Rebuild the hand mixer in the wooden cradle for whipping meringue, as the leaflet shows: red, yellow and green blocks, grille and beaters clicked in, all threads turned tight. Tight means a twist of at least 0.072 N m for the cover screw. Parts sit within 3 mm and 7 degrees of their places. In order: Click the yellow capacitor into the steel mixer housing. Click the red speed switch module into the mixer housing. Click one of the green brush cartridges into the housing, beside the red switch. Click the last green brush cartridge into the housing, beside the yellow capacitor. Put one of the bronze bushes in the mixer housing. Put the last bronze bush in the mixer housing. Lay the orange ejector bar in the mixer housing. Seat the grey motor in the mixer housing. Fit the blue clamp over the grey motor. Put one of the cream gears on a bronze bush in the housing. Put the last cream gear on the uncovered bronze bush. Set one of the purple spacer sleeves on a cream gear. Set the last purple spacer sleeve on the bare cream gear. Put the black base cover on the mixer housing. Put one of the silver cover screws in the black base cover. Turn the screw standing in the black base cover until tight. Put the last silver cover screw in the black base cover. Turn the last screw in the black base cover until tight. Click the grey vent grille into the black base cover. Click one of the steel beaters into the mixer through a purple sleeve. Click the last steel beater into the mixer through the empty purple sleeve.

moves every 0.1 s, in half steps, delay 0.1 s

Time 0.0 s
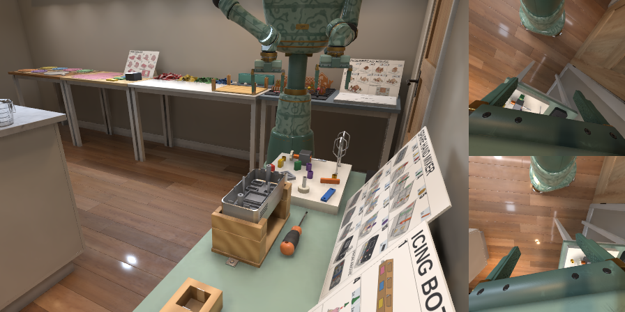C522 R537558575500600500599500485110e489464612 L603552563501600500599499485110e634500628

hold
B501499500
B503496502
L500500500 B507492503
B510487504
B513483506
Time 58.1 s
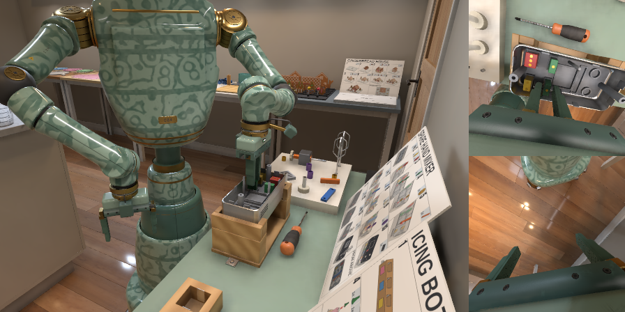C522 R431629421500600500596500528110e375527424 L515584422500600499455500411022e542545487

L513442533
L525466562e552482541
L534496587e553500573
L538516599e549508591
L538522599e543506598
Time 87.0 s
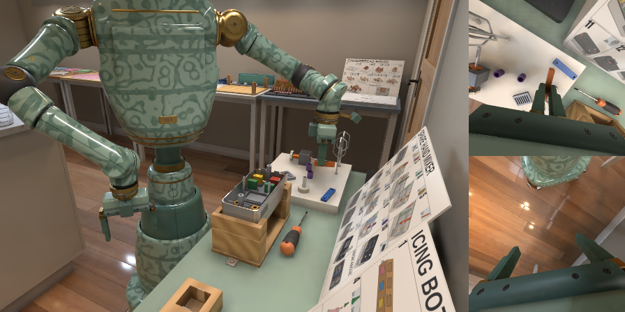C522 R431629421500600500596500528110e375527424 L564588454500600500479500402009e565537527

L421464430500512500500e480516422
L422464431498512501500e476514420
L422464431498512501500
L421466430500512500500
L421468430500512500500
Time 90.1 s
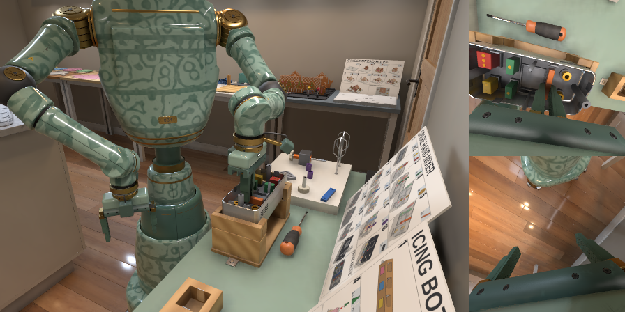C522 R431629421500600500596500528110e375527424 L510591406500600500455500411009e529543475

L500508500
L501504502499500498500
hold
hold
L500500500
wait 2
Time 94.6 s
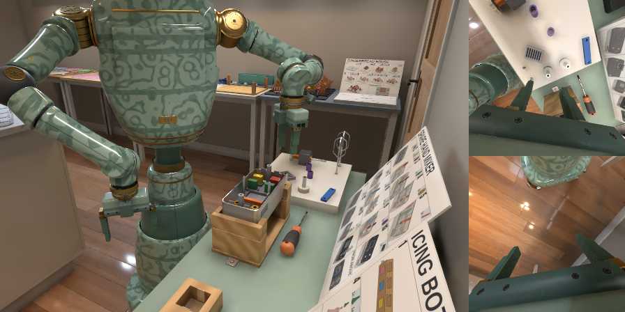C522 R431629421500600500596500528110e375527424 L544581465500600500547500412053e572523534

L544514577500462500500
L546514576500462500500
L544514574501462502500
L544514574501462502500
L544514574500464500500
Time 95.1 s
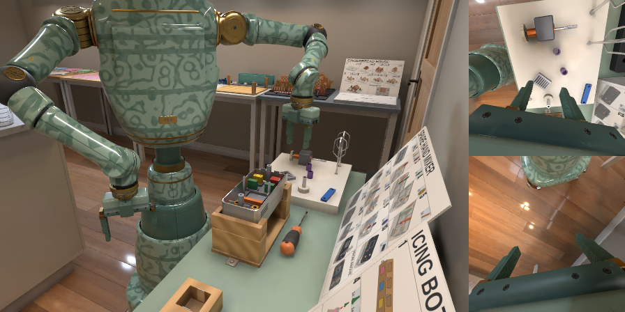C522 R431629421500600500596500528110e375527424 L556585485500600500575500434053e575493546

L544516574500466500500
L540520572498468501500
L533528560498478501500
L526534543500488500500
L514532525
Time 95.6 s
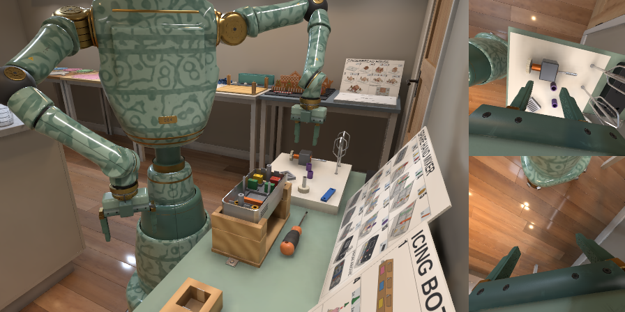C522 R431629421500600500596500528110e375527424 L567591503500600500589500455053e573479546

L503526510
L500514503
hold
hold
hold
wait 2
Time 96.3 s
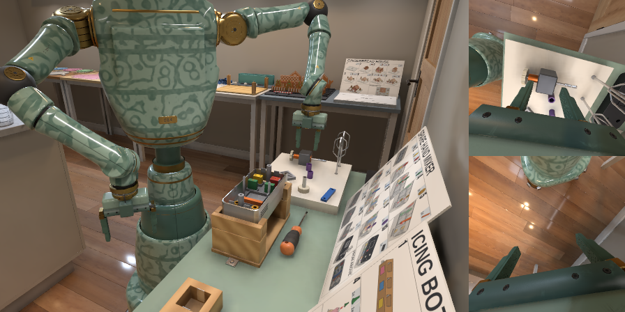C522 R431629421500600500596500528110e375527424 L568596505500600500590500456053e573482547

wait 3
L497516500
L497530500500498500500
L498532501
L498524501
L498514501
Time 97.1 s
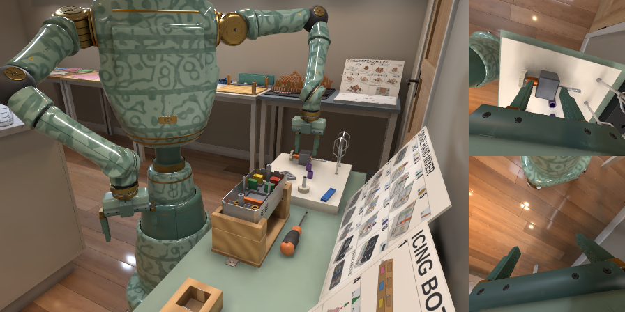C522 R431629421500600500596500528110e375527424 L567602505500600500590500457053e574489547

hold
L500500500
hold
L500500500500500500476
hold
hold
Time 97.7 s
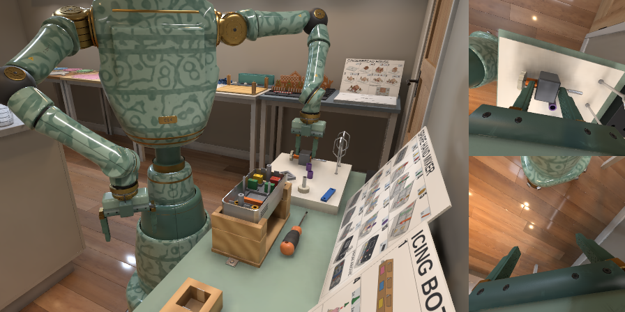C522 R431629421500600500596500528110e375527424 L568603505500600500590500457042e574489547

hold
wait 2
L500484500
L500466503
L502452509
L501450514
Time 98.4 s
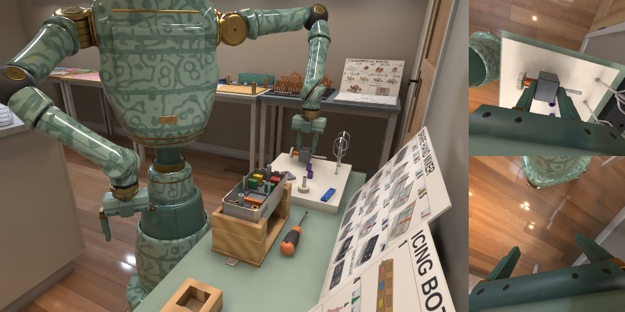C522 R431629421500600500596500528110e375527424 L568597506500600500590500457042e574483547

L503482513
L503520510
L500532507
L500520503
L498508501
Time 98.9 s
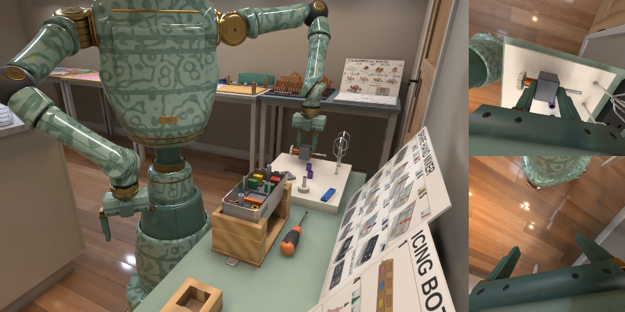C522 R431629421500600500596500528110e375527424 L568600508500600500590500457042e574484547

hold
hold
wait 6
L498498501
L498504501
L498508501
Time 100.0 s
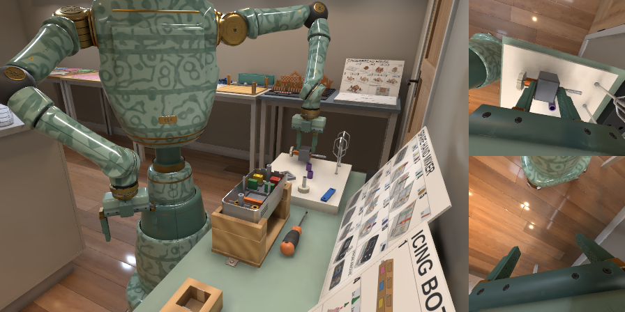C522 R431629421500600500596500528110e375527424 L568601508500600500590500457042e574485547

L498508501
L498506501
L500506500
L500504500
hold
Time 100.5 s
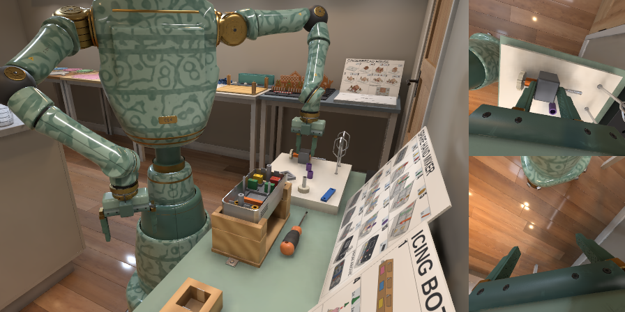C522 R431629421500600500596500528110e375527424 L568603508500600500590500457042e574487547

L498496501
hold
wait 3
L500498500
L499500498500500500510
L499500498500500500509
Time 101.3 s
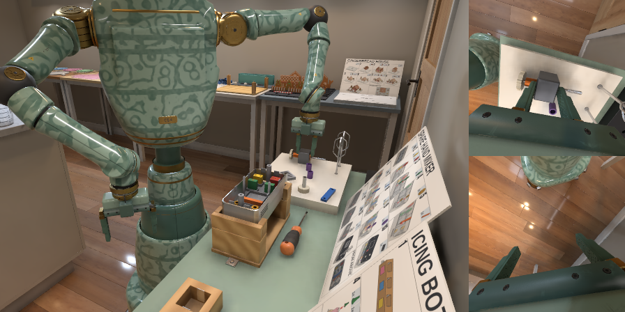C522 R431629421500600500596500528110e375527424 L568603508500600500590500457052e574487547

hold
hold
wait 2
L500476503
L500454503
L500442500
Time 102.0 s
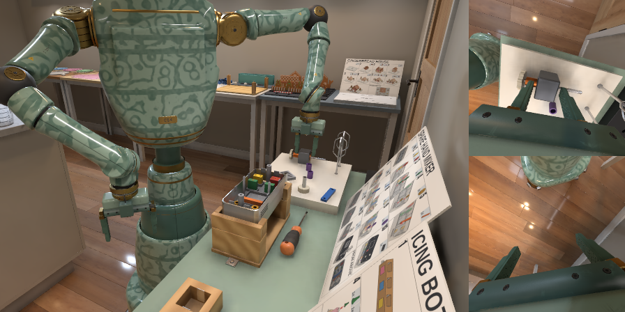C522 R431629421500600500596500528110e375527424 L568600508500600500590500457051e573482546

L500448500
L498480501
L498514501
L498526501
L500518500
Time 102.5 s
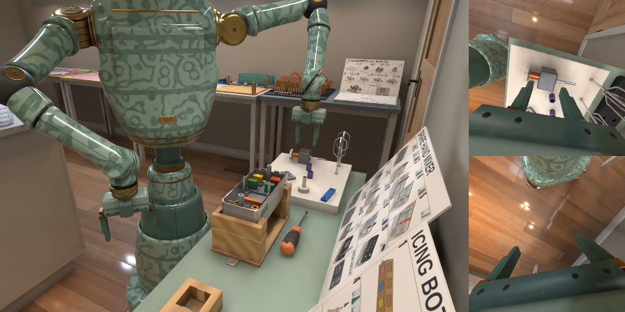C522 R431629421500600500596500528110e375527424 L568594508500600500590500457051e573479546

L500508500
hold
hold
hold
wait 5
L498514501500500500503
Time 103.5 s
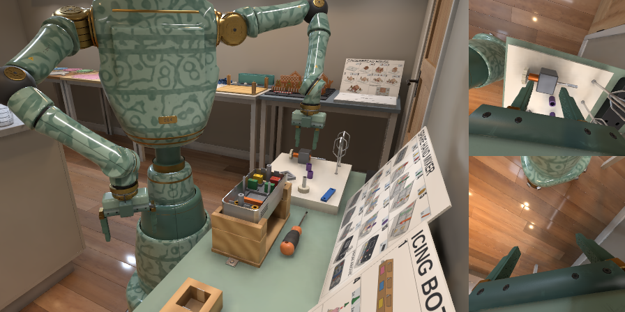C522 R431629421500600500596500528110e375527424 L568596508500600500590500457051e573480546

L498530501
L500532503
L501524502
L498514501
hold
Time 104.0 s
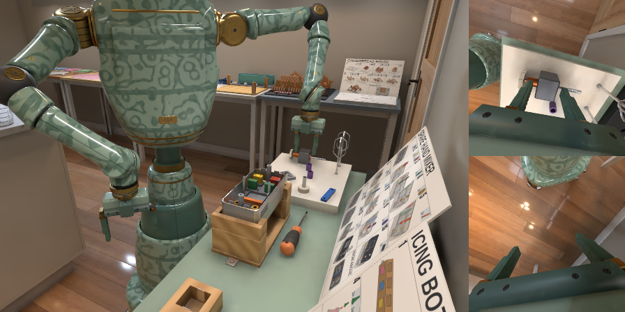C522 R431629421500600500596500528110e375527424 L568603508500600500590500457054e574487547

hold
hold
L500498500500500500475
hold
hold
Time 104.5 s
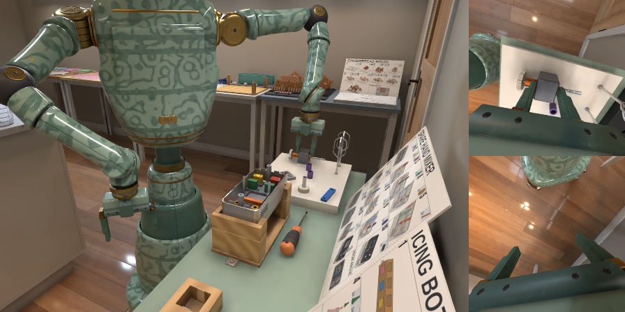C522 R431629421500600500596500528110e375527424 L568603508500600500590500457042e574487547

hold
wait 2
L500480500
L498460497500502500500
L490438480500506500500
L478426461500510500500
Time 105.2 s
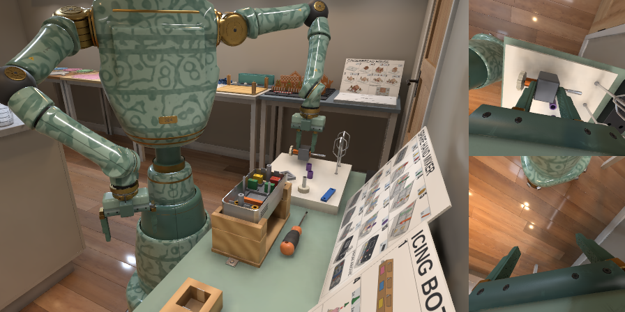C522 R431629421500600500596500528110e375527424 L566593506500600500589500455042e573480546

L469436443500522500500
L463456432500532500500
L461468429500536500500
L461472429498536501500
L459472430498536501500
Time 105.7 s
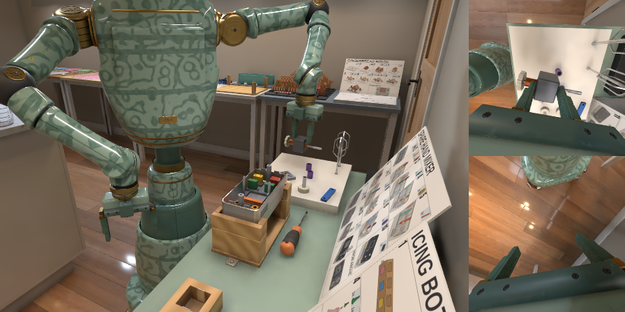C522 R431629421500600500596500528110e375527424 L557583488500600501572501430042e574485545

L459472430498536501500
L462472431498536501500e492652496
L462474431500536500500e483650468
L461474429499536498500
L460474428499536498500
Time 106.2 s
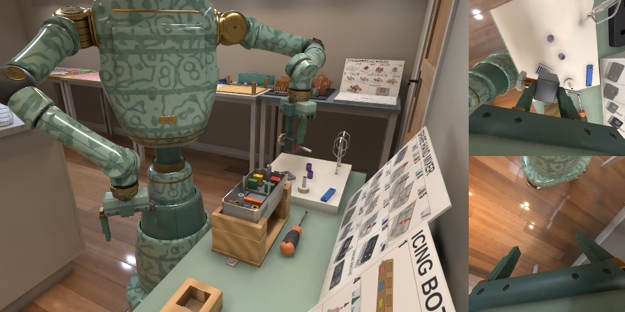C522 R431629421500600500596500528110e375527424 L548577471500600500548501412042e572520539

L460472428500536500500
L461470429500536500500
L462472431497538500500
L460476432497538500500
L459478430500536500500
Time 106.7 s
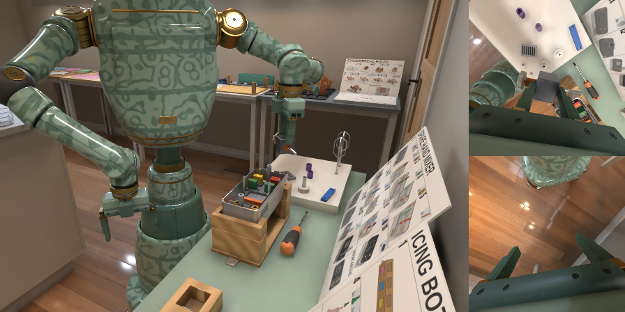C522 R431629421500600500596500528110e375527424 L538570452500600500515500401042e567531516

L458480429500536500500
L460484428498536501500e462518421
L461488429498536501500e457516424
L459490430498536501500e462500428
L458492429497536500500e462490431
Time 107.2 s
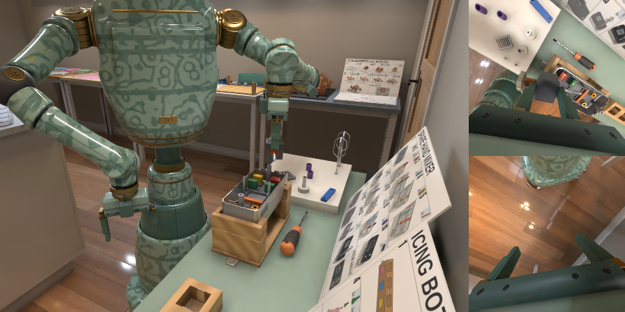C522 R431629421500600500596500528110e375527424 L526567430500600501477501403042e557533494

L460494428497534500500e460488432
L460498428499534498500e452492434
L461514429500526500500
L464532437498516501500
L476548463
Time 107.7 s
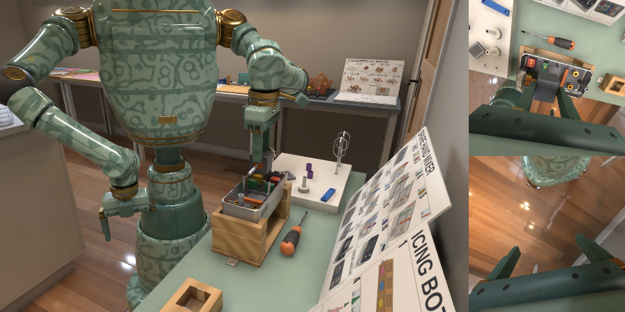C522 R431629420500600500596500528110e375527424 L516570413500600501456501410042e542534477

L491552489497502500500
L501542502
L502528503
L500514503
L500504503
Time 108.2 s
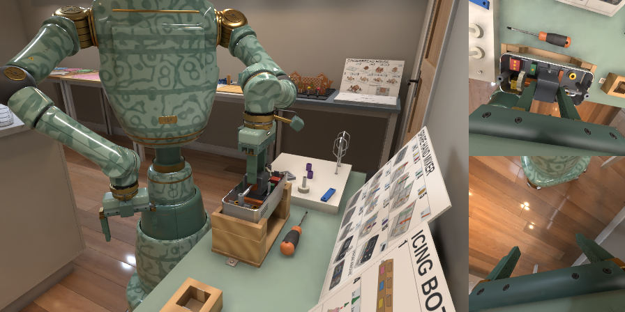C522 R431629421500600500596500528110e375527424 L515580411500600500455500411042e538540478

hold
hold
hold
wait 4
L498498501
L500504500
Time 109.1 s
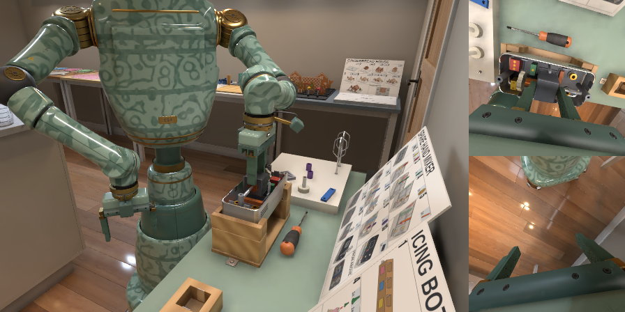C522 R431629421500600500596500528110e375527424 L515580411500600500455500411042e538540478

L501508502
L501508502
L501506502
L498506501
L498508501
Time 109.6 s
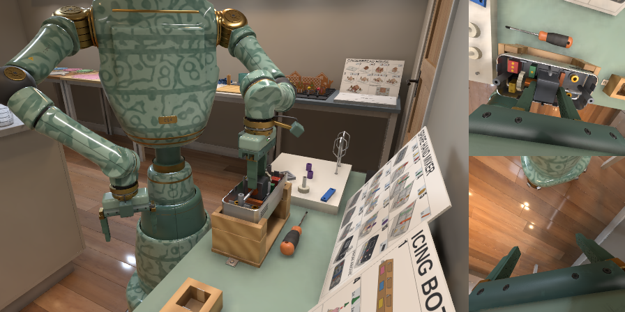C522 R431629421500600500596500528110e375527424 L516583411500600500455500411042e537541479

L498508501
L501510502
L501512502
L500498500
hold
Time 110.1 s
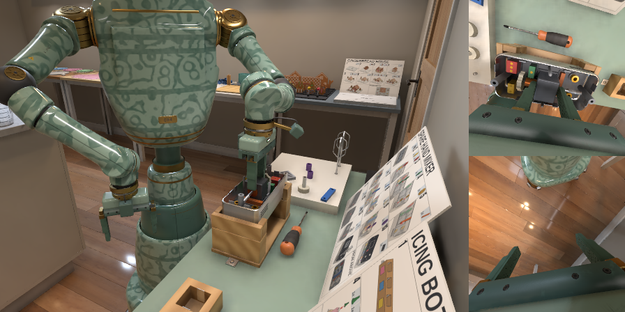C522 R431629421500600500596500528110e375527424 L516583411500600500455500411042e537541479

hold
L500498503
hold
hold
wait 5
L501498504
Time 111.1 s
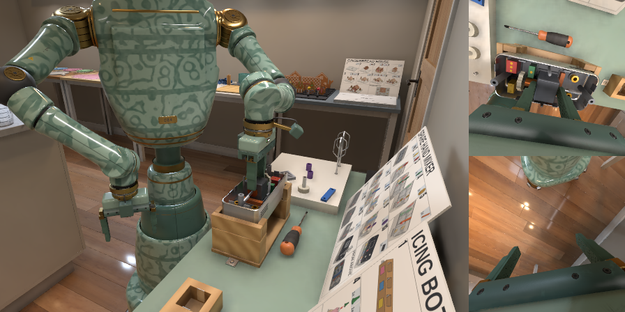C522 R431629421500600500596500528110e375527424 L516583411500600500455500411042e537541479

L502498506500498497500
hold
L498498501499500498500
L498500501
L500502500
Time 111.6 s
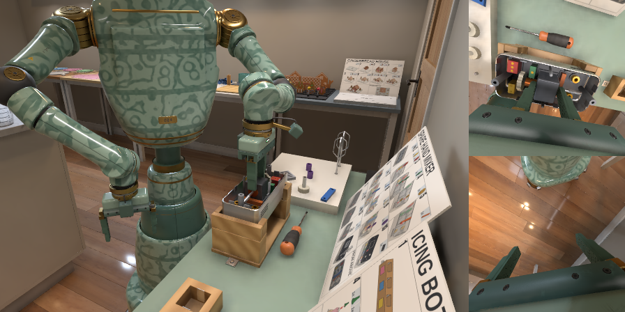C522 R431629421500600500596500528110e375527424 L516584412501600499455500411042e537542480

L500504500
L498506501
L498504501
hold
hold
L500496500
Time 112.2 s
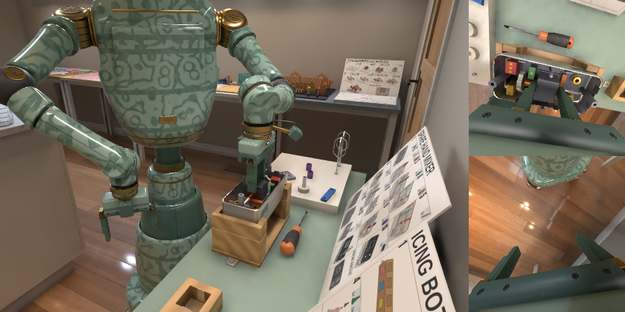C522 R431629421500600500596500528110e375527424 L516585412501600500455500411042e537542480

hold
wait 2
L500500503500500500510
L498500501500500500509
hold
L500498500
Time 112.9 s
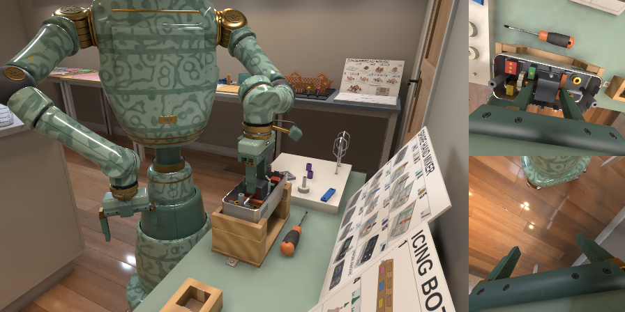C522 R431629421500600500596500528110e375527424 L516585412501600500455500411051e537542480

hold
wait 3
L501476502
L504454505500498500500
L518450514500490500500
L537460522500480500500
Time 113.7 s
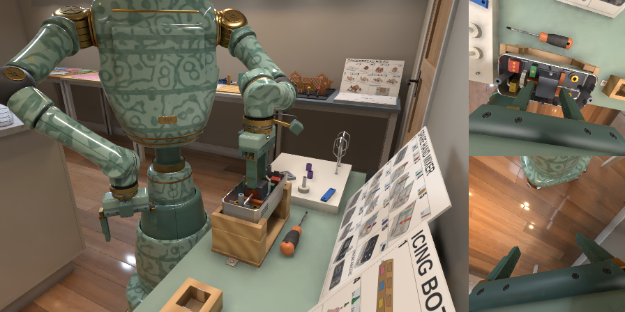C522 R430629421500600500596500528110e375527424 L517578413502600499458500409051e541539480

L550480529501472502500
L553498533501466502500
L553508533503462500500
L553512533502462499500
L553516533500462500500e527506542
